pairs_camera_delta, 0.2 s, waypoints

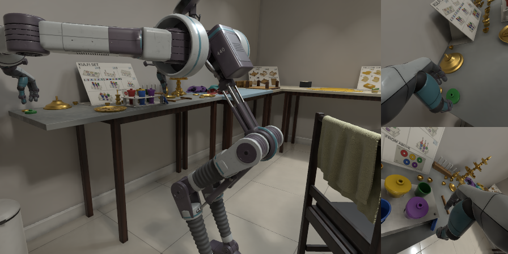R -170 -242 1543, 18 94 30, -14 -28 95, 39, tips 21 17 153, 21 99 155, 8 54 93. L -826 -143 1207, -1 97 25, 8 25 -96, 60, tips 21 -18 153, 34 -98 155, 9 -98 155. Base. Camera 1047, 0 -97 -24

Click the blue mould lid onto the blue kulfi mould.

R: position x=+2 y=+21 z=+6 rotation rx=+0.0 ry=+0.0 rz=-0.1 grip=-1 thumb thumb_x=+0 thumb_y=+0 thumb_z=+0 index index_x=+0 index_y=+0 index_z=+0 middle middle_x=+0 middle_y=+0 middle_z=+0 | L: position x=+0 y=+0 z=+0 thumb thumb_x=+0 thumb_y=+0 thumb_z=+0 index index_x=+0 index_y=+0 index_z=+0 middle middle_x=+0 middle_y=+0 middle_z=+0 | base forward=+0 left=+0 turn_left=+0.0
